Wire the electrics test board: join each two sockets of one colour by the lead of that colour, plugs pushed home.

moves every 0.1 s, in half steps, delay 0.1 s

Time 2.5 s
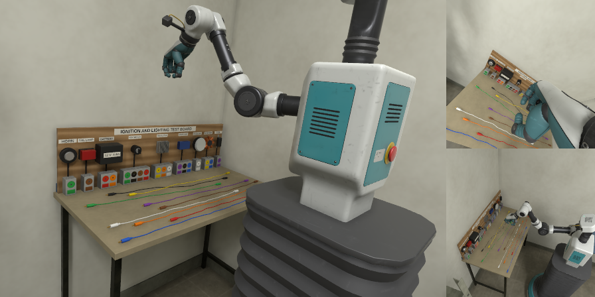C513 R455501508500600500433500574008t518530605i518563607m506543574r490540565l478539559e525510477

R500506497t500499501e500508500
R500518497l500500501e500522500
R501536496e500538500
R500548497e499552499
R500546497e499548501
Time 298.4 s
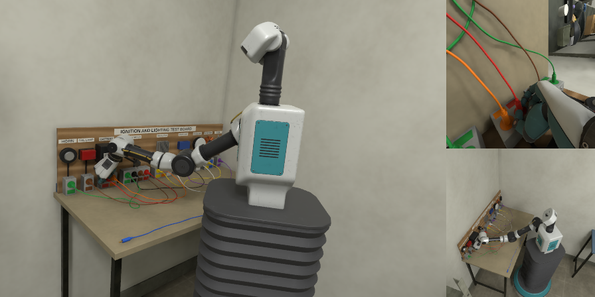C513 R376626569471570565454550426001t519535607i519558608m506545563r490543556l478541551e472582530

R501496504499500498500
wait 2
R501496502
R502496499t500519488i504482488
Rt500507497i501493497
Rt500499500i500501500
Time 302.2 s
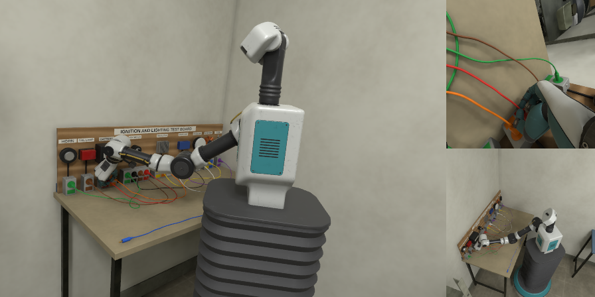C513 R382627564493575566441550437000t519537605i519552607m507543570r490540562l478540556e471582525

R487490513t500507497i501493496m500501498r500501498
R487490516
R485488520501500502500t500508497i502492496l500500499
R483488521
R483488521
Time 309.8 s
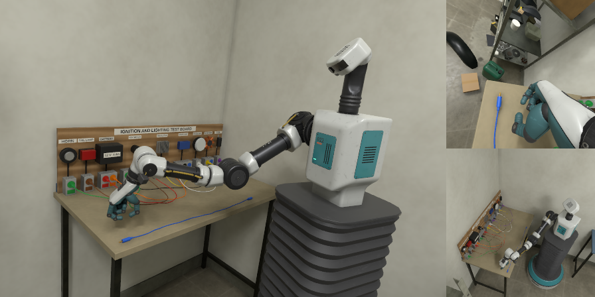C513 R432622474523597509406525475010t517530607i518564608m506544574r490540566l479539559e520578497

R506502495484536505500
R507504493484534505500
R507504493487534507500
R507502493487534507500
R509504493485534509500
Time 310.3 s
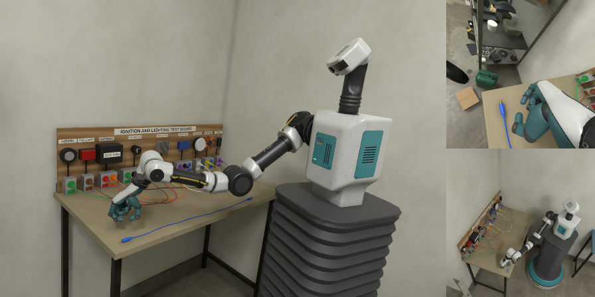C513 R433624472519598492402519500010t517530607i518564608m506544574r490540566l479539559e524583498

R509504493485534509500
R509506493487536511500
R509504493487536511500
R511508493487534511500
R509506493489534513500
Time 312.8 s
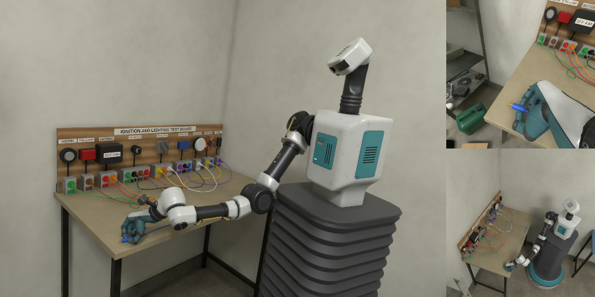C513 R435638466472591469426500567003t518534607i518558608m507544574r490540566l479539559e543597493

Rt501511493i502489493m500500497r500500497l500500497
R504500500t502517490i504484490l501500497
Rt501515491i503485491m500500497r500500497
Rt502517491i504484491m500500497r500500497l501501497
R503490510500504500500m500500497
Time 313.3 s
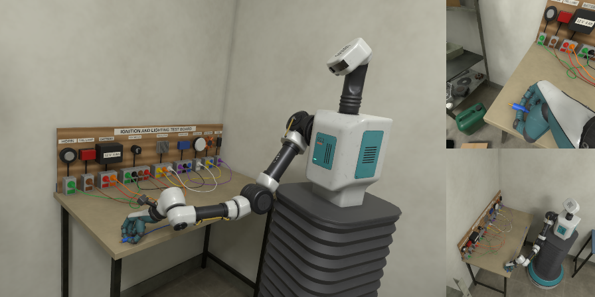C513 R435639466472591469426500567000t518535605i519557607m507544570r490540562l479539556e543597493

R503474530500508498500i504483490m500500497r500500497
R501458556498514496500t501515491i503485491m500500497r500500497l500500498
R501454578498518496500t501511494i503489494m500500497l500500498
R503460594498522496500t500507496i501493496m500500497r500501497l500501498
R503464600497524494500i499492496m500500497
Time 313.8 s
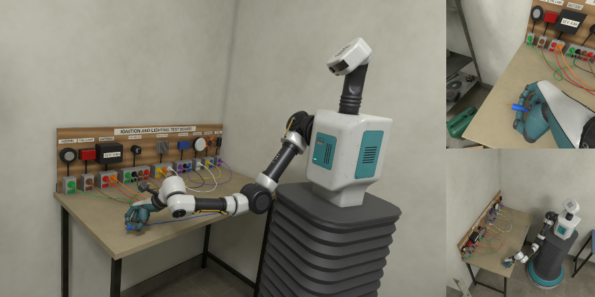C513 R435631481470591471435503576000t517535606i524556607m507544565r491540558l479540552e543599500

R504468602497526494500t502507496i496493496m500501498l500501499
R502470602497526494500r499501499l500501499
R502472602495526494500
R502472604495524494500
R503476596498524496500r500502500
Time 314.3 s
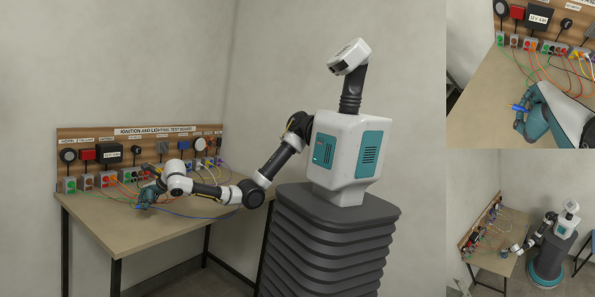C513 R436624508469591474454509588001t518535606i519557607m507545563r490542556l478542551e538600516

R502478584498522496500
R503482558498514498500
R503488528
R503496506500502500500
hold
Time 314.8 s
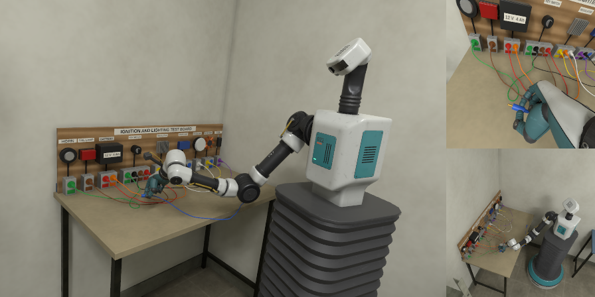C513 R436622521468592476464511592001t518535606i519557607m507545563r490543556l478542551e536599525

hold
B500500499
B500497492
B501491479
R502496502 B502483464
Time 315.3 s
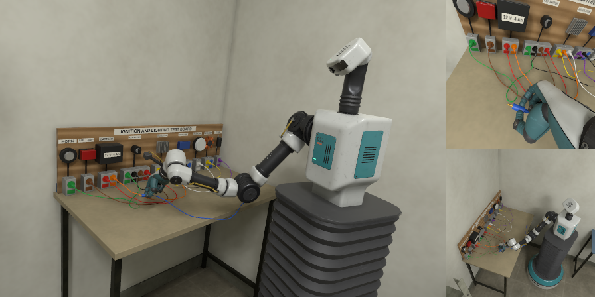C513 R436621526467592477466511593001t518535606i519557607m507545563r490543556l478542551e537599528

B502477450
B502472440
B502469432
B501467426
B501467425
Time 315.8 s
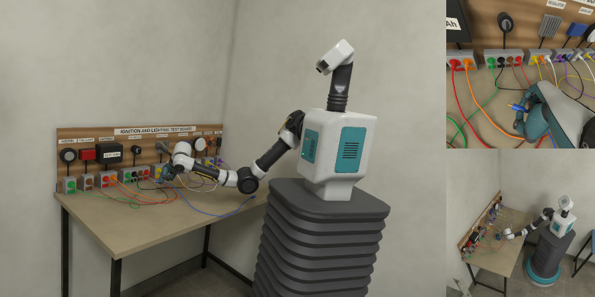C513 R442622577463592485488511599001t518535606i519556607m507545563r490543556l478542551e541599556

B502467428
B502470435
Rt502508496i501493497 B501474442
B501480453
B501486468
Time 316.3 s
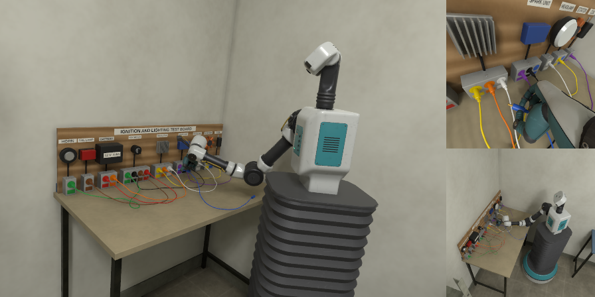C513 R461622625460591494510512599001t519535606i519557608m507545563r490543556l478542551e552599582

B501493484
hold
hold
hold
hold
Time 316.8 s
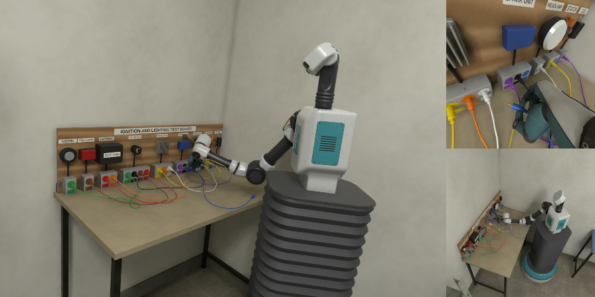C513 R464621630460592495513511599001t519534606i519557608m507545563r490543556l478542551e554599584

hold
hold
hold
hold
R506496501
R519494521496506501500
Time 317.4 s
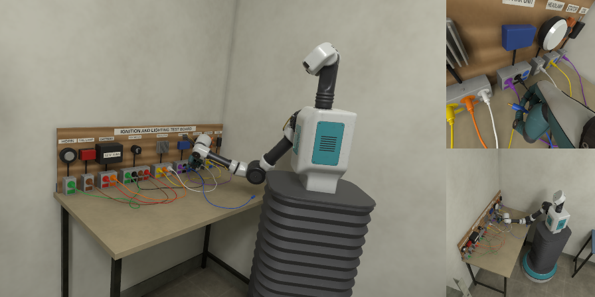C513 R464622630460592495513511598001t519534606i519557608m507545563r490543556l478542551e554599585

R535494544491514501500
R552494566489522502500
R563496578488524503500
R568494585486526505500
R566494586486526505500
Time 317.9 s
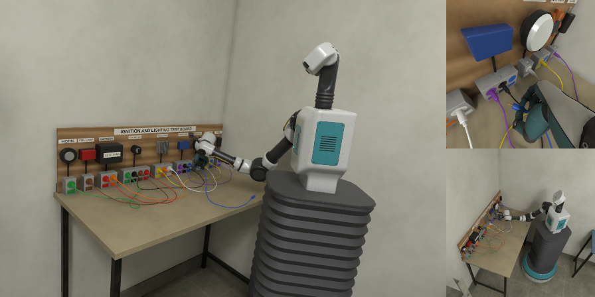C513 R475622645457590494528520594001t519534606i519557608m507545563r490543556l478542551e564596602

R565494584486528505500
R565494584486528505500
R566490586486528505500
R564490587488526503500
R563488588488526503500
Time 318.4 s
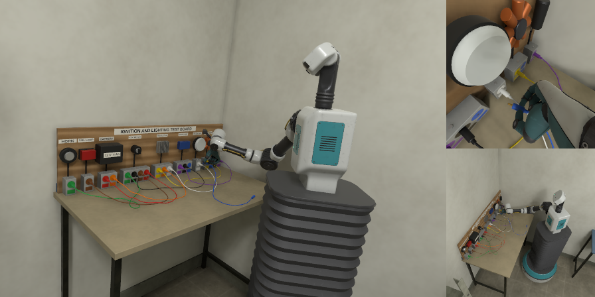C513 R491621667452587494548532581001t519534606i519557608m507545563r490543556l478542551e579584623

R559490586489528502500
R549506578491524504500
R536524567492520506500
R519536550493512507500i501493496
R507534532496506508500t501510495i502491495
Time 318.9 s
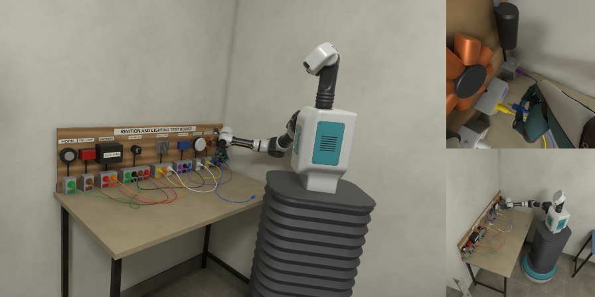C513 R502622686448585496561541568001t519534606i519557608m507545563r490543556l478542551e584574631

R501522512t501512494i502489494
Rt501511494i502490494r500500499
Rt501508496i501493496m500500499
hold
hold
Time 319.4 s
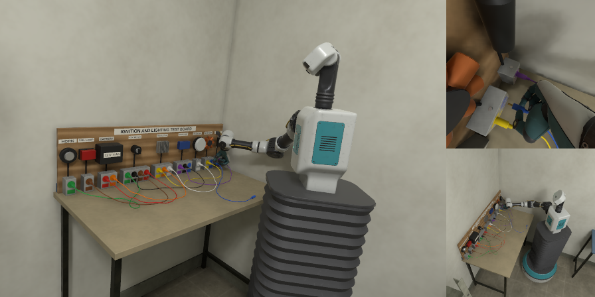C513 R503628690445583496561544565001t519535606i519557607m507545562r490543556l478542551e583575630

R497494499
R492494503
R491494504
R493496505
R493496505
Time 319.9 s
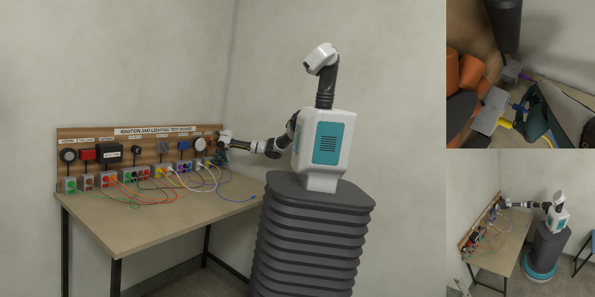C513 R501627691445583496561544565001t519535606i519557607m507545562r490543556l478542551e580576629

R493496505
hold
Ri501492495m500500501
Rt502510495i502490494
Rt502512494i503489493
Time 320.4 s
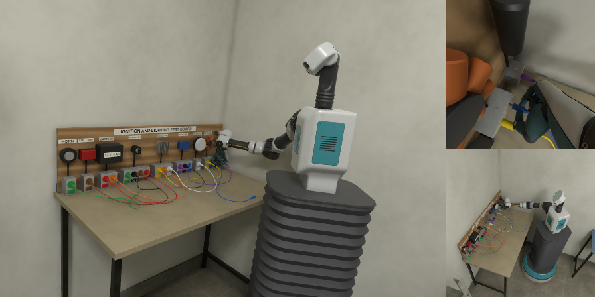C513 R500627692445583496562544565001t518535606i519556607m507545563r490543556l478542551e577577628

Rt502514493i503487492
R499494498t503522486i504480485r500500501
R496492501t504527481i504475479
R495494503
R495494506500502500500t505528480i507474479r499500500
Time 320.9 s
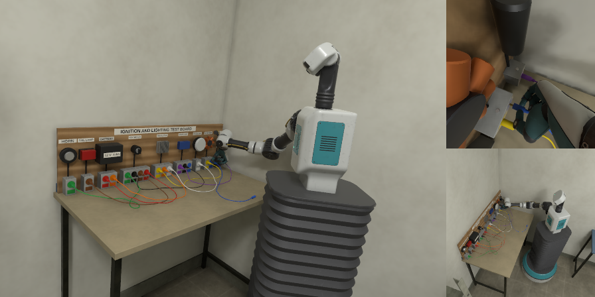C513 R500627693445583496562544565000t518536606i519557607m507545563r490543556l478542551e576577628

R493494505
R497494502500502500500r500500499
R497494502
hold
hold
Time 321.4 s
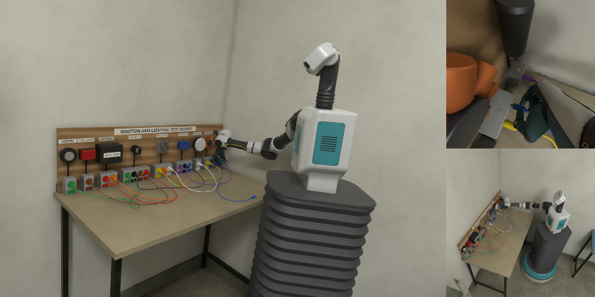C513 R499627693445583496562544564000t518536606i518557608m507545563r490543556l478542551e574577627

R493492505499504498500
R490492507499508498500
R488492508499508498500
R487492509499506498500
R488492511499506498500
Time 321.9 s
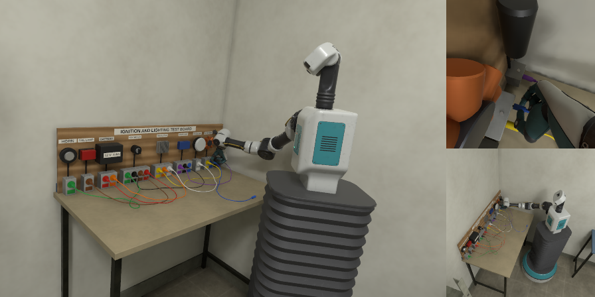C513 R498627694446584497566544561000t517536606i518557608m507545563r490543556l478542551e569577625

R488492508499506498500
R490492510t506527479i507473478
hold
hold
hold
hold
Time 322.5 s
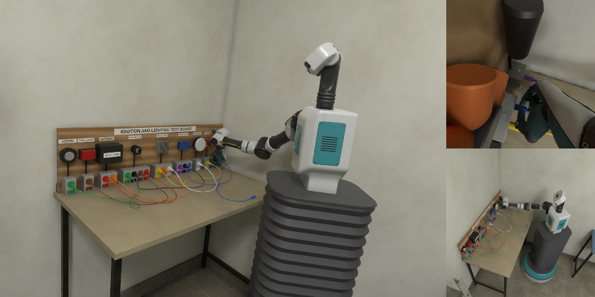C513 R498627694447585498568544558000t515537605i518558608m507545563r490543556l478542551e565577624

R499494503504492502500t503515491i503484490
R507496500506486505500t501500500i500499500
R506496498505488504500t500498500i500502500
R507492495501494502500t500496501i499505500
R512478489499498498500t500494501i499507500m500499503r500499502l500499501
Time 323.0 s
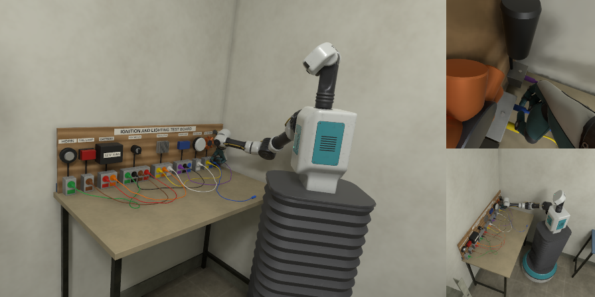C513 R498627695445583497563544564004t515534606i518560608m507545563r490543556l478542551e572577627

R521462478498498497500t502493501i499506499m500499507r500497503l500498505
R520454455498496494500t502497499i499503499m500498507r500498506l500499504
R514458435497496492500t502500499m500500506r500499504l501498504
R502466428494494492500i500499500m500500504l501499504
R495472436493494490500m500500503r500500502l501499504
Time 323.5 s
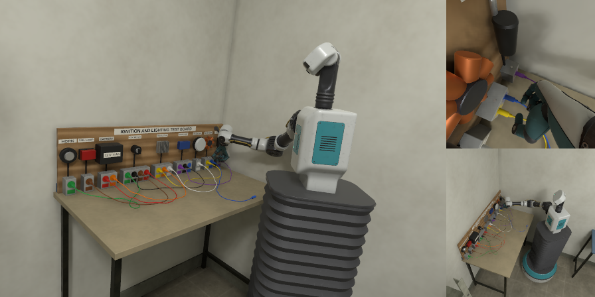C513 R502618683449586494563542565010t517529606i518565607m507543572r490540562l479539556e583573632

R495482457r500500502
R496492481r500500502
Rm499500501r500500502
Rr500500502
Rr500500502
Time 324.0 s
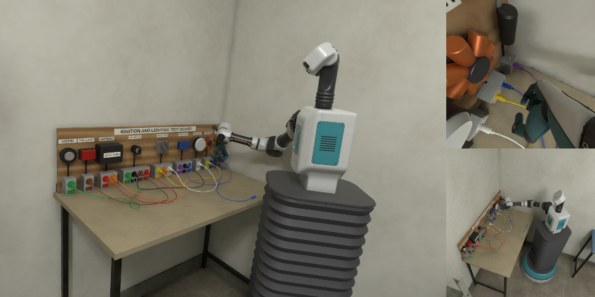C513 R501617678452587491563541565010t517529606i518564608m506543574r490540565l479539559e582574631

B496502504
B486508516
B472515532
B460521544
B453524550
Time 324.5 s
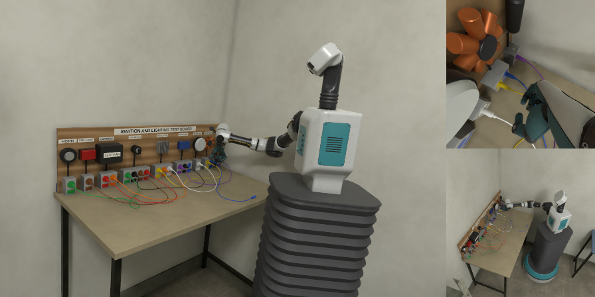C513 R497617664453587487558541570009t517529606i518564608m506543574r490540566l479539559e584573625

B455523548
B464519540
B478511525
hold
hold
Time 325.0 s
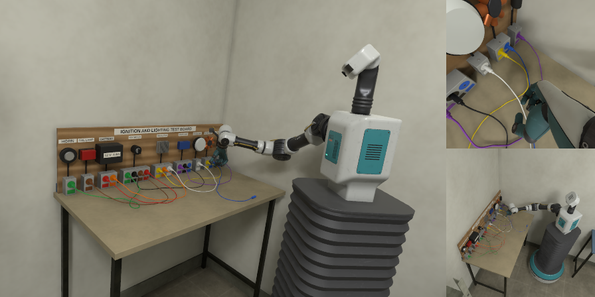C513 R498616642455587482549541577010t517529606i518564608m506543574r490540566l479539559e585574612

hold
hold
hold
hold
hold
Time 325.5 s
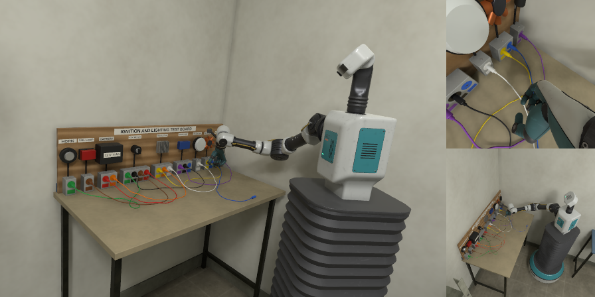C513 R497617643455587482549541577010t517529606i518564608m506543574r490540566l479539559e585574613

hold
hold
hold
R511496489500492496500
R520498481500482489500
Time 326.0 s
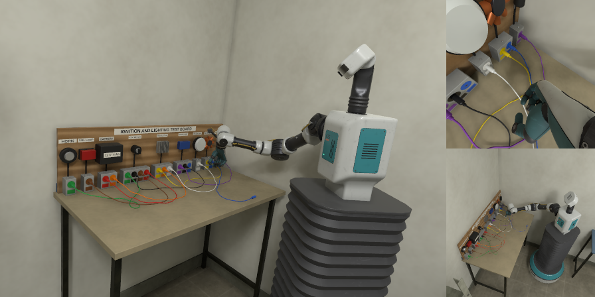C513 R497617642456588481548541577010t517529606i518564608m506543574r490540566l479539559e586573613

R527500476501474482500
R529502472502470480500
R528502469503468477500
R528504469506468478500
R527506467506468478500
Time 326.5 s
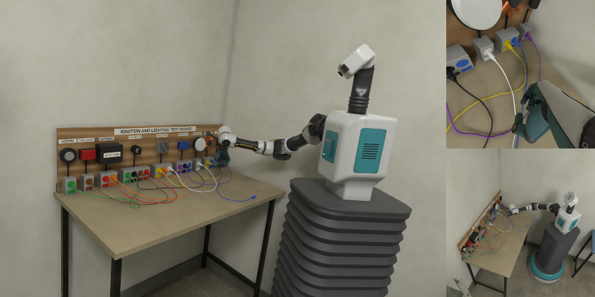C513 R505618635478594475533532589010t517529606i518564608m506543574r490540566l479539559e588574614

R530506468507468480500
R529506466507466482500
R530508468510466483500
R529510466510466483500
R530510468511466485500
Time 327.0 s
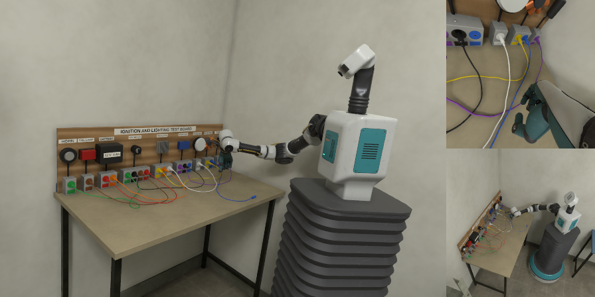C513 R513621628501598479510521597010t517529606i518564608m506543574r490540566l479539559e591579611

R532510467512466486500
R532508467512466488500
R533508464514466487500
R533508464515466489500
R534508464515466489500
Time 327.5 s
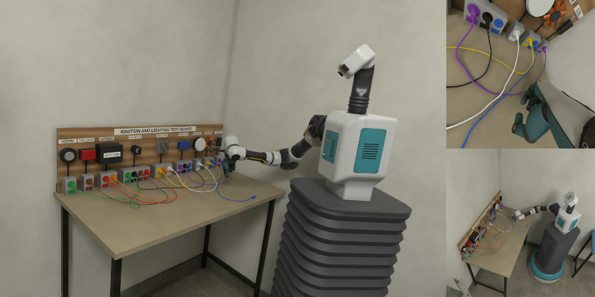C513 R521624621515598492485511598010t517529606i518564608m506543574r490540566l479539559e597584609

R537508465515466489500
R543506462515466489500
R546504461515466489500
R550500459514466487500
R553498456513466486500
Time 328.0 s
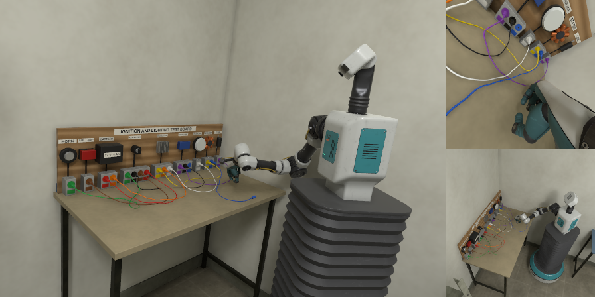C513 R533626612525596513454500589010t517529606i518564608m506543574r490540566l479539559e610593602

R557498454514468483500
R559500451514470483500
R561502448515472479500
R561504448516472476500
R555512451516474476500
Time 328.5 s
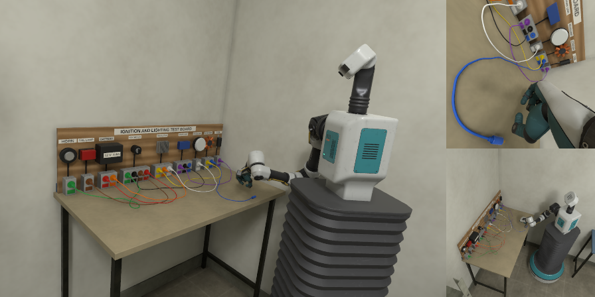C513 R548626600534588532432500573010t517529606i518564608m506543574r490540566l479539559e623604582

R547518456516476480500
R536524467514482487500
R523524477510486493500
R511516489506492498500
R502506495
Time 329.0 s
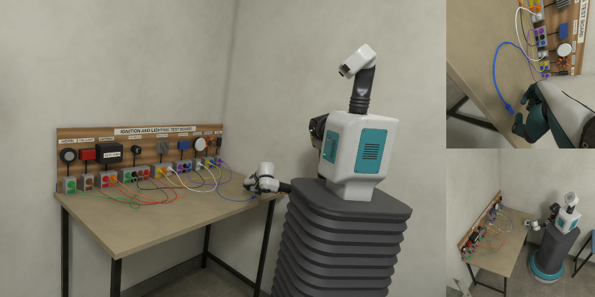C513 R556631594537580547422500562010t517529606i518564608m506543574r490540566l479539559e635608563

hold
hold
hold
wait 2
R497498499
hold
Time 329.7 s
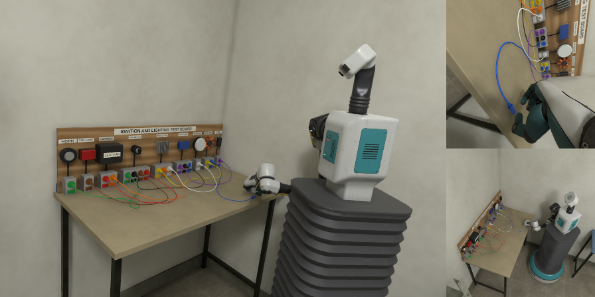C513 R556631594537581547422500562010t517529606i518564608m506543574r490540566l479539559e635608563

hold
R498498496
hold
hold
R501514497
